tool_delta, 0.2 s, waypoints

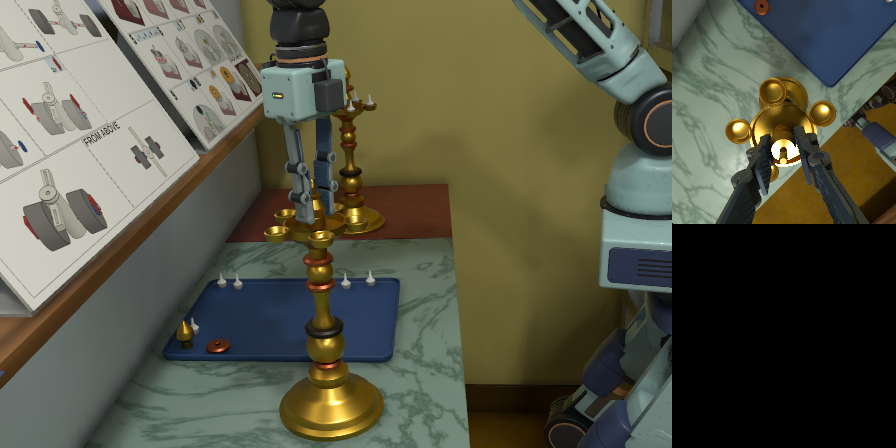R -50 304 883, 0 100 0, 65 0 76, 28. Base. Camera 630, -3 36 93, 100 7 0

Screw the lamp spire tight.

R500497500501500555472 B500500500
